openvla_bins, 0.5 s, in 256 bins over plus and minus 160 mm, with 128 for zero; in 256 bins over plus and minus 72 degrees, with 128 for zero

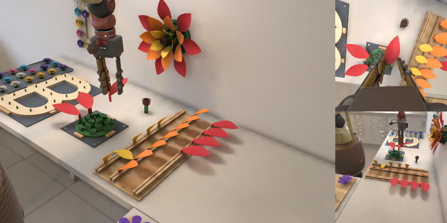R -186 -82 1098, 4 86 51, 95 13 -30, 37. Base. Camera 647, 6 -86 -51

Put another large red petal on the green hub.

100 148 172 131 108 115 70 128 128 128
